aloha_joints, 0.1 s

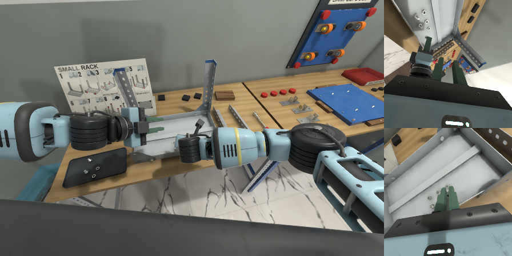R joints 89 7 -103 94 25 -77 -72, 522 45 60, 70 7 -72, -5 -99 -14, 6. L joints 118 61 -118 134 23 -34 11, 467 146 214, 65 -54 -53, 67 8 74, 22. Torso joints 477. Base. Head 5 49. Camera 142 7 576, 66 5 -75, 8 -100 0
[2.058, 1.063, -2.068, 2.345, 0.403, -0.595, 0.196, 0.20, 1.557, 0.128, -1.803, 1.634, 0.444, -1.341, -1.253, 0.06, 0.477, 0.000, 0.000, 0.000, 0.081, 0.850]

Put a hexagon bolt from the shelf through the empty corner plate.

[2.064, 0.942, -2.111, 2.270, 0.453, -0.514, 0.193, 0.20, 1.508, 0.257, -1.759, 1.798, 0.267, -1.286, -1.051, 0.00, 0.477, 0.000, 0.000, 0.000, 0.082, 0.850]
